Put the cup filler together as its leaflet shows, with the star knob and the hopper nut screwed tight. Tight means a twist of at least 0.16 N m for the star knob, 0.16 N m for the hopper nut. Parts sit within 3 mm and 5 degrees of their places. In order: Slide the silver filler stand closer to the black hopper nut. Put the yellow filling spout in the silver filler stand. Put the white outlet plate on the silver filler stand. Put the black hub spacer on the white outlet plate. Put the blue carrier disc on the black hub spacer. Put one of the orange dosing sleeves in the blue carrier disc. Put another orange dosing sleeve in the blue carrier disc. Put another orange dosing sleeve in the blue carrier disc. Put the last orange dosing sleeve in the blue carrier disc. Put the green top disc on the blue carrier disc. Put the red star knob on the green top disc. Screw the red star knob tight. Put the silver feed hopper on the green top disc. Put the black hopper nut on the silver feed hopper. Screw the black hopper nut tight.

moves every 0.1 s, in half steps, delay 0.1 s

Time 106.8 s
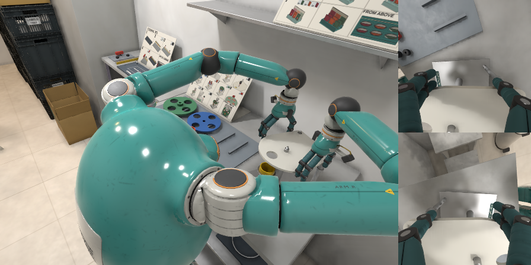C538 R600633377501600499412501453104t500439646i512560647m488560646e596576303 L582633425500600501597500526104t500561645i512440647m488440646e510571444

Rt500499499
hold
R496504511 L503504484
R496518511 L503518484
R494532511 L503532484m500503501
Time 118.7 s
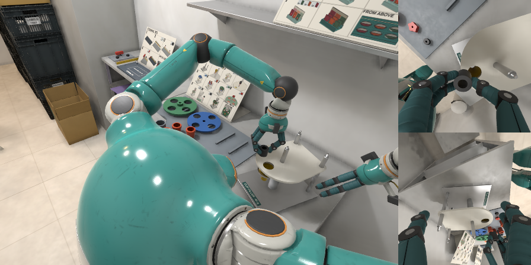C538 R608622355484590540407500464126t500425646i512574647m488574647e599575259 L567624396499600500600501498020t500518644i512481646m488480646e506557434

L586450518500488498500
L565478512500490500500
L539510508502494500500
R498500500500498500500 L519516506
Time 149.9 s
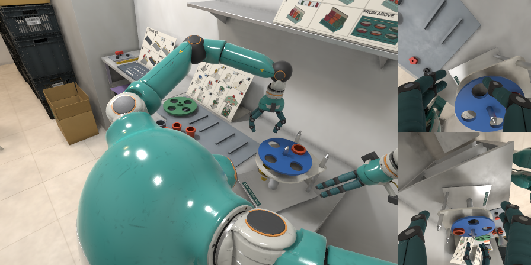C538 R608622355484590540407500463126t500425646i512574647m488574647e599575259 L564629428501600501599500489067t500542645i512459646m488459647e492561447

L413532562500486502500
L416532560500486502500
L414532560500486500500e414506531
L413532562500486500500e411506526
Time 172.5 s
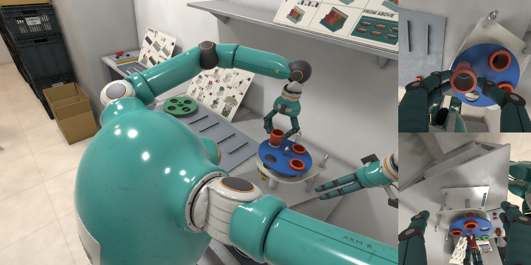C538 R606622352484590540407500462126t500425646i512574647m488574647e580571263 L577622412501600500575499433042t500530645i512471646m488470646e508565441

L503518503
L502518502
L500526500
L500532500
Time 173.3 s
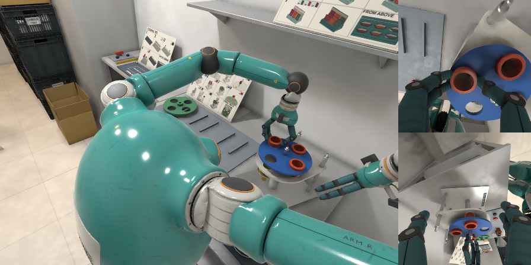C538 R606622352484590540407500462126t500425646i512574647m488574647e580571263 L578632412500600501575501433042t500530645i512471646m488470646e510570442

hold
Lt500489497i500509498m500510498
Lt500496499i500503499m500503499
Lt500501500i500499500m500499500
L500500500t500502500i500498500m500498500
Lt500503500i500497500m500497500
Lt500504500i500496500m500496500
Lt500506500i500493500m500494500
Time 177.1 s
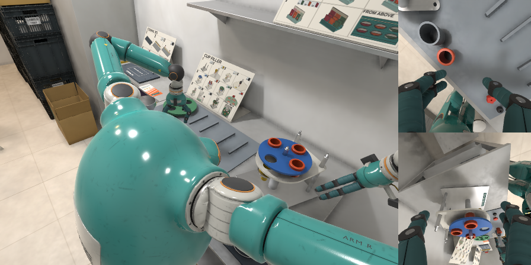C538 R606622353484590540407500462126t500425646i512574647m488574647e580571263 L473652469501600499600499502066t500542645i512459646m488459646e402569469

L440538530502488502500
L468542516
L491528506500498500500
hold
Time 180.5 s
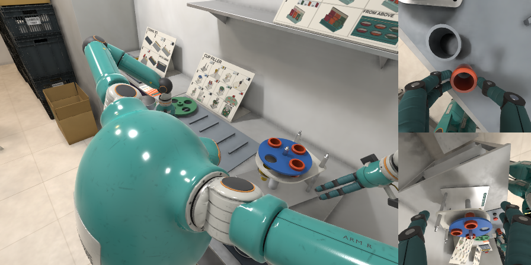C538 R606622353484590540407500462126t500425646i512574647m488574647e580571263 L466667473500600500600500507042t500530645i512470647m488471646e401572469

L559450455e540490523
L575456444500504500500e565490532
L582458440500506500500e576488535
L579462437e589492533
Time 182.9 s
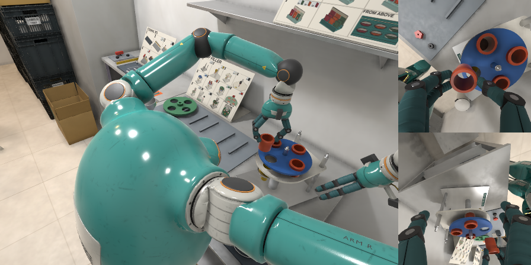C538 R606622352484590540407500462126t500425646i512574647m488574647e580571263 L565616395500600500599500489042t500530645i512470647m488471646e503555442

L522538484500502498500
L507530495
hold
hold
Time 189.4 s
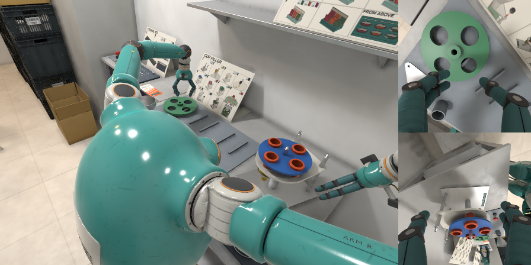C538 R606622352484590540407500462126t500425646i512574647m488574647e580571263 L481652539500600499599500488053t500536645i512465647m488466647e436581482

L481536531
L495526513
hold
L500500500
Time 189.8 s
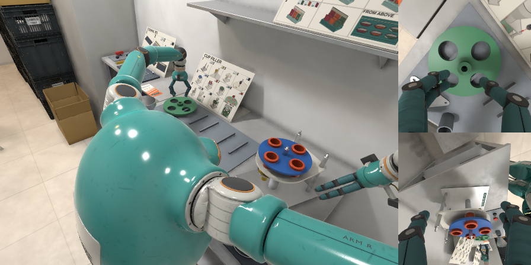C538 R606622353484590540407500462126t500425646i512574647m488574647e580571263 L477658545500600499599500488053t500536645i512465647m488466647e439585483

hold
hold
hold
hold
L500522500
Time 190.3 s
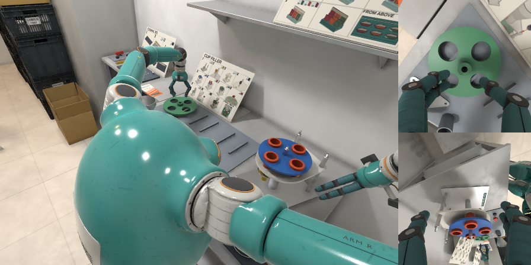C538 R606622352484590540407500462126t500425646i512574647m488574647e580571263 L477658545500600500599500488053t500536645i512465647m488466647e438585483

L500544502
L501554504
L501550504
L500544500
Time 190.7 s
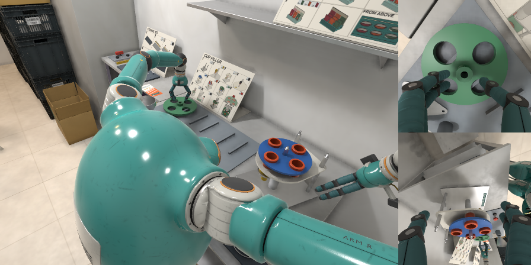C538 R606622353484590540407500462126t500425646i512574647m488574647e580571263 L477668546500600500599500488053t500536645i512465647m488466647e441591483

L500534500
L500520500
L500506500
hold
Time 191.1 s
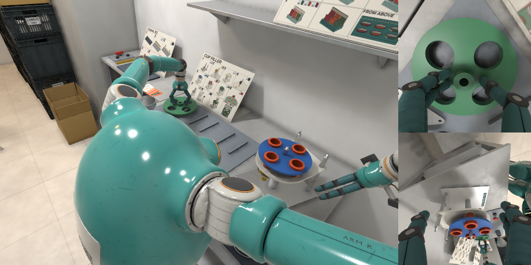C538 R606622353484590540407500462126t500425646i512574647m488574647e580571263 L477673546500600500599500488053t500536645i512465647m488466647e442594483

hold
Lt500496500i500504500m500504500
Lt500488500i500512500m500512500
Lt500488500i500512500m500512500
Lt500488500i500512500m500512500
Lt500497500i500501500m500501500
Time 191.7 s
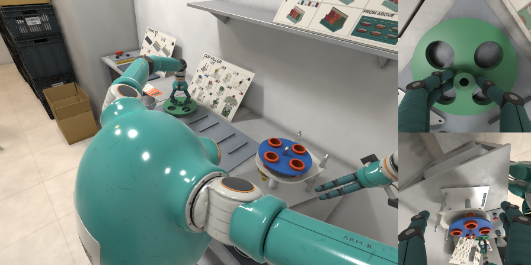C538 R606622352484590540407500462126t500425646i512574647m488574647e580571263 L477673546500600500599500488034t500526646i512475647m488475647e442594483

Lt500491497i500506498m500506498
Lt500478490i500515494m500516494
Lt500468483i500525489m500525489
Lm500525490
Lt500468484i500526490m500526490
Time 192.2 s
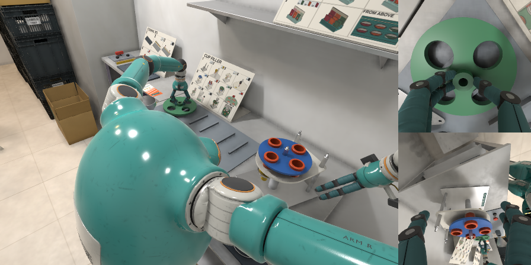C538 R606622353484590540407500462126t500425646i512574647m488574647e580571263 L477673546500600500599500488027t500522644i512478646m488478646e442594483

hold
Lt500469485
hold
L500494498
L503476495
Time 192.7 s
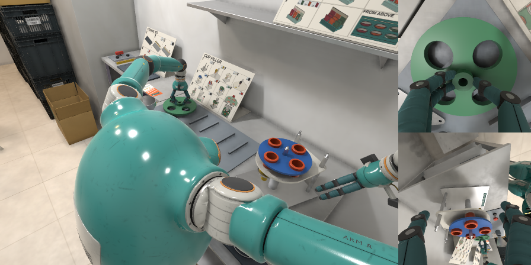C538 R606622353484590540407500462126t500425646i512574647m488574647e580571263 L477673546500600500599500488027t500522644i512477646m488478646e442593483

L509454488
L528446463500502500500
L546450436500504500500
L558458420500506500500
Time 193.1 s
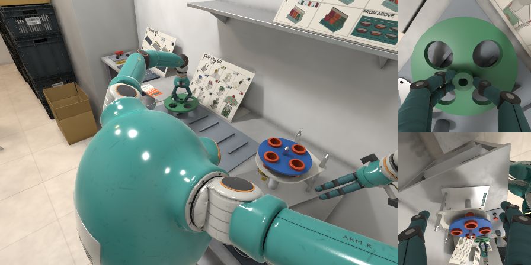C538 R606622353484590540407500462126t500425646i512574647m488574647e580571263 L483663538500600500599500486027t500522644i512477646m488478646e436585483

L561462417500506500500e487460493
L563464415e497464495
L563464417498504500500e501470494
L561468415498506500500
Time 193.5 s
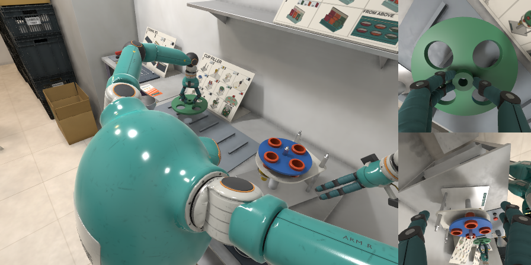C538 R606622352484590540407500462126t500425646i512574647m488574647e580571263 L494656522500600501599500483027t500522644i512477646m488478646e434579482

L563462417500506498500
L561464415500506500500
L563466413
L563464415498504500500
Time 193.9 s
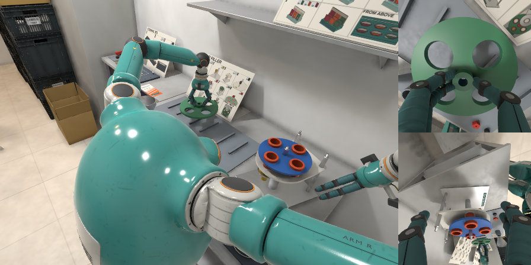C538 R606622353484590540407500462126t500425646i512574647m488574647e580571263 L508649503500600501598500479027t500522644i512477646m488478646e437574481

L561466417498506500500e546478495
L561466417500506500500
L561464417500506500500
L561466415
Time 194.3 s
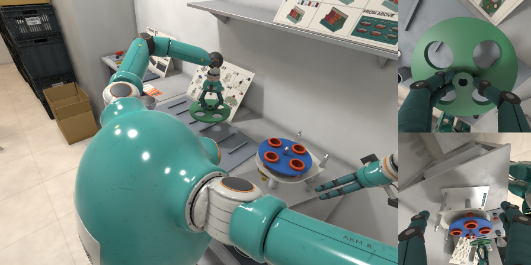C538 R606622353484590540407500462126t500425646i512574647m488574647e580571263 L522641483500600501597500474027t500522644i512477646m488478646e449569480

L563466415498504500500
L563466415498506500500
L561464415500506500500
L561464415500506500500e569476474
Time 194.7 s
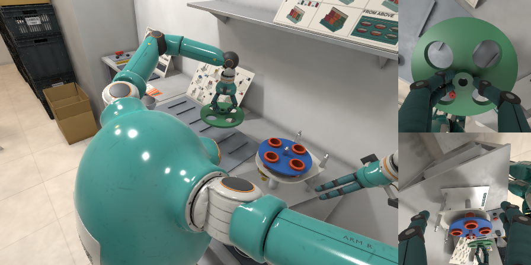C538 R606622353484590540407500462126t500425646i512574647m488574647e580571263 L536634464500600500596500471027t500522644i512477646m488478646e463566476

L561464417e572476468
L563466417500504500500i500527489m500526489e573480464
L563464417500506500500e572482458
L561466415498506500500
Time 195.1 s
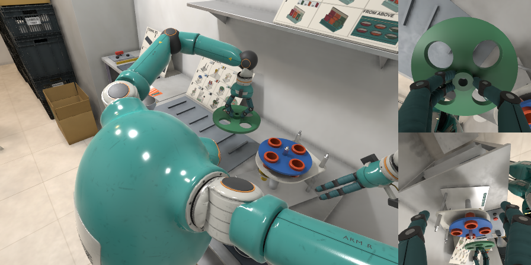C538 R606622353484590540407500462126t500425646i512574647m488574647e580571263 L547627448500600500595500468027t500522644i512477646m488478646e474563471

L561464415498504498500
L561466415500504500500
L563464415500506500500
L563466415500506498500
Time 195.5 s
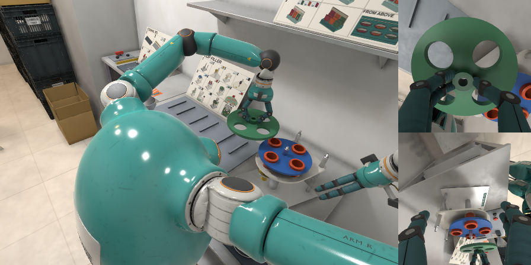C538 R606622353484590540407500462126t500425646i512574647m488574647e580571263 L561620430500600500593500464027t500522644i512477646m488478646e490560460

L561466417500504498500
L561464415500504500500
L561468417500506500500
L558482420500506498500
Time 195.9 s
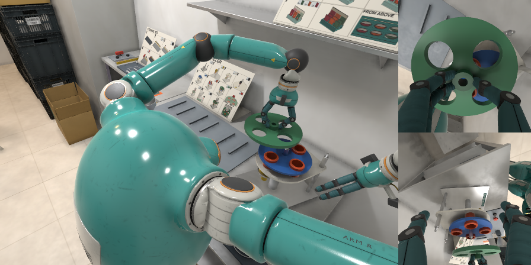C538 R606622353484590540407500462126t500425646i512574647m488574647e580571263 L576612409500600500592500460027t500522644i512477646m488478646e507558438

L552500427500504498500
L533524452500504500500
L515540477
L505528497
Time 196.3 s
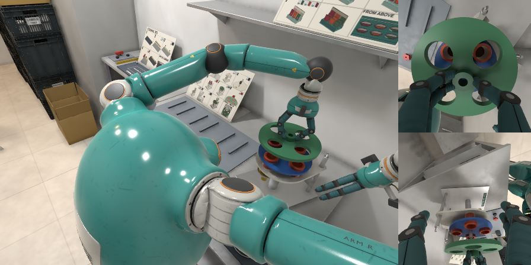C538 R606622352484590540407500462126t500425646i512574647m488574647e580571263 L583615398499600500591500458027t500522644i512477646m488478646e514561426

L500508500
hold
hold
hold
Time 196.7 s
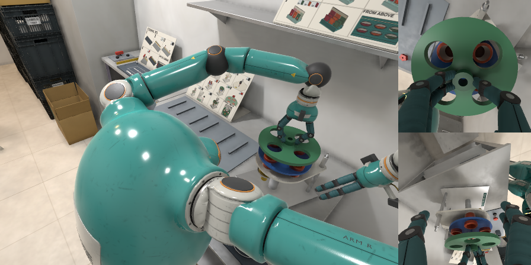C538 R606622352484590540407500462126t500425646i512574647m488574647e580571263 L584618398500600500591500458027t500522644i512477646m488478646e515563426

hold
hold
L502506500502504502500
L502512498502508502500
L502516498
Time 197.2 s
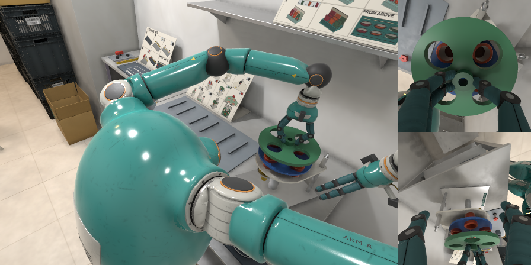C538 R606622353484590540407500462126t500425646i512574647m488574647e580571263 L584619398499600500590501456027t500522644i512477646m488478646e515564426

L502514500
L500512500
L498508500
L498508500
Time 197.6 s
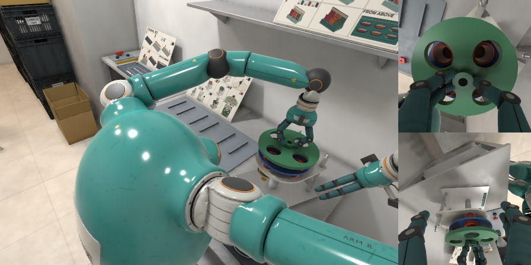C538 R606622353484590540407500462126t500425646i512574647m488574647e580571263 L584622398499600501589501455027t500522644i512477646m488478646e516566426

L500508500
hold
hold
Lt500470486m500527489
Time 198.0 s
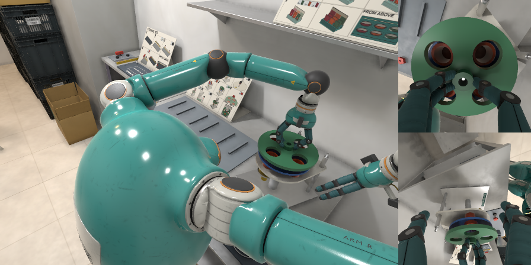C538 R606622352484590540407500462126t500425646i512574647m488574647e580571263 L584623398499600501589501455027t500522644i512477646m488478646e516566426

hold
L500500500
L500508500
L498516500
L500518500
L500516500
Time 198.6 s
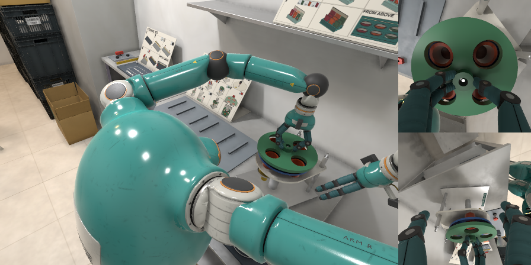C538 R606622352484590540407500462126t500425646i512574647m488574647e580571263 L584626397499600500589501455027t500522644i512478646m488478646e516567427

L500514500
L500512500500502502500
L500508500
hold
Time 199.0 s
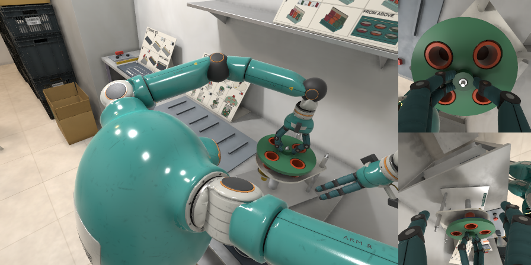C538 R606622352484590540407500462126t500425646i512574647m488574647e580571263 L584629398498600500589502454027t500522644i512478646m488478646e517569427

hold
L500502500t500484494i500514495m500514495
Lt500499500i500501500m500501500
Lt500502500i500499500m500499500
Lt500502500i500497500m500497500
Lt500503500i500497500m500497500
Lt500507500i500493500m500493500
Lt500509501m500493500
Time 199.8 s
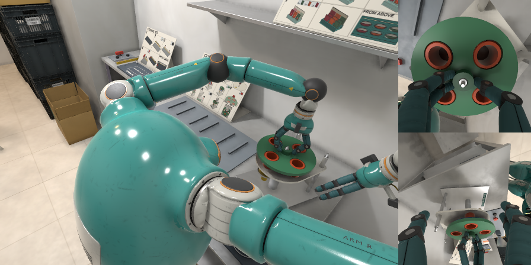C538 R606622352484590540407500462126t500425646i512574647m488574647e580571263 L584629398498600500589502454033t500525644i512474646m488475646e517569427

Lt500509501m500495500
Lt500508501
Lt500506501
Lt500505501
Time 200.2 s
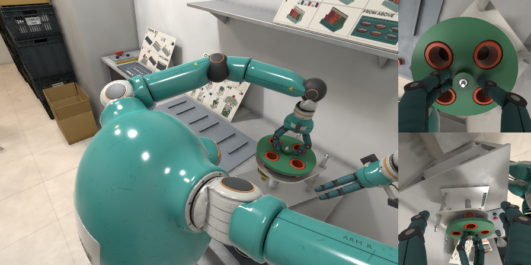C538 R606622352484590540407500462126t500425646i512574647m488574647e580571263 L584629398498600500589502454047t500533645i512469646m488469646e516569427

hold
hold
L498476500t500504500i500498500m500498500
L491452502
L466442515500502498500t500499500e473452531
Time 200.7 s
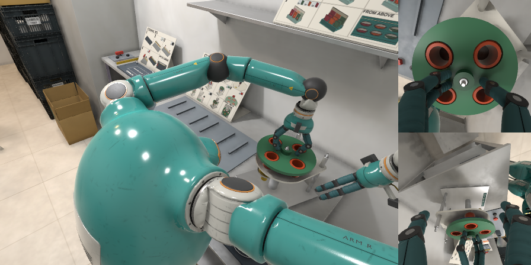C538 R606622353484590540407500462126t500425646i512574647m488574647e580571263 L584628398498600500589502454051t500536646i512469646m488469646e516568427

L437454527t500497500
L415484535500502500500t500496500
L406518539500504502500
L401534540
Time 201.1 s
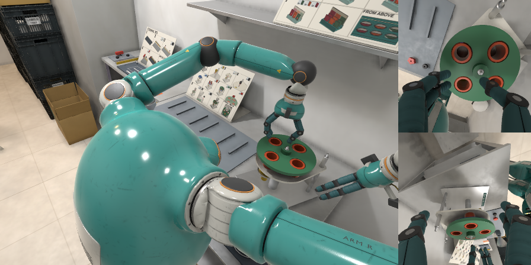C538 R606622352484590540407500462126t500425646i512574647m488574647e580571263 L569619403499600501588501452051t500535646i512467646m488467646e504559444

L403536541500502500500
L402536538500502500500
L401536540500504502500
L402536538e426502558
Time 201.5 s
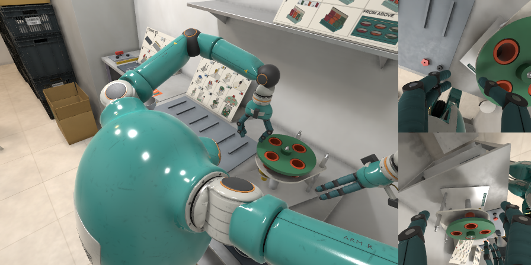C538 R606622352484590540407500462126t500425646i512574647m488574647e580571263 L548627412500600501587500451050t500534646i512467646m488467646e489559460

L402536538498504502500e423502553
L404536539
L408540538500502500500
L415548535500502500500
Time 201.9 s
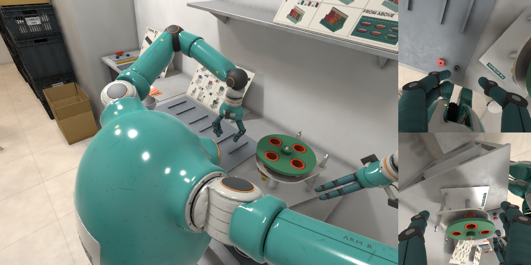C538 R606622352484590540407500462126t500425646i512574647m488574647e580571263 L527635421500600500586500449050t500534646i512467646m488467646e471560471

L426558529500502502500
L440566524500502502500
L453572519500504500500
L465576513e487538514
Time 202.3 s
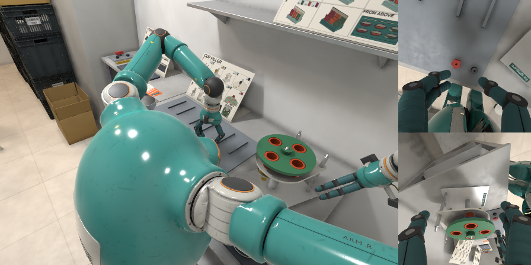C538 R606622352484590540407500462126t500425646i512574647m488574647e580571263 L513646427500600500585500447050t500534646i512467646m488467646e462566476

L476576509e498538510
L487572505
L493560503
L498534502
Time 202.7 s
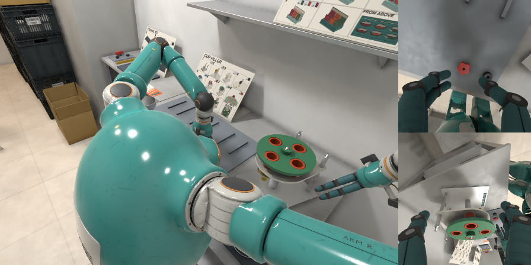C538 R606622352484590540407500462126t500425646i512574647m488574647e580571263 L508664429500600500584500446050t500534646i512467646m488467646e462577479

L500512500
hold
hold
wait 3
L500516500
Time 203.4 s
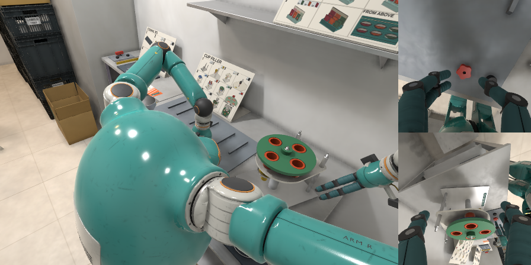C538 R606622352484590540407500462126t500425646i512574647m488574647e580571263 L507667429500600500584500446050t500534646i512467646m488467646e462578479

L500532500500498500500
L500538500
L500536500
L500534498
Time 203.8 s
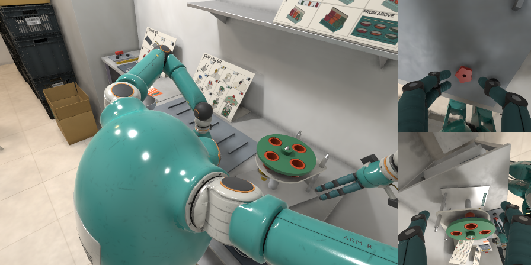C538 R606622353484590540407500462126t500425646i512574647m488574647e580571263 L508673429500600500585500447050t500534646i512467646m488467646e463582480

L500528498
L500516500
Le502498498
hold
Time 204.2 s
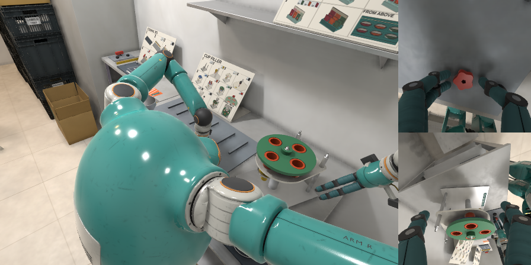C538 R606622352484590540407500462126t500425646i512574647m488574647e580571263 L508678429500600500585500447050t500534646i512467646m488467646e465586479

hold
Lt500496500i500504500m500504500
Lt500488500i500511500m500511500
Lt500488500i500511500m500511500
